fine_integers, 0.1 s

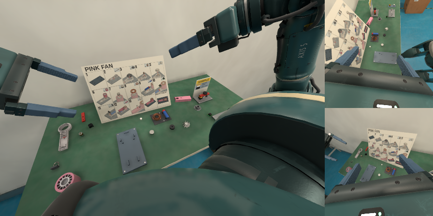R 327 -288 408, 79 33 -52, 37 -93 -3, 110. L 413 12 329, -3 -73 -68, -94 25 -23, 110. Base. Camera 96 -47 501, 58 -41 -71, -58 -82 0
32732,-28752,40801,-25305,-4647,-14067,11000,41291,1230,32892,14319,-20550,8758,11000,0,0,0

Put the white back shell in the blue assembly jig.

33257,-29210,39734,-25680,-4108,-13663,7000,42235,1744,32005,15228,-20108,8707,7000,2,6,0
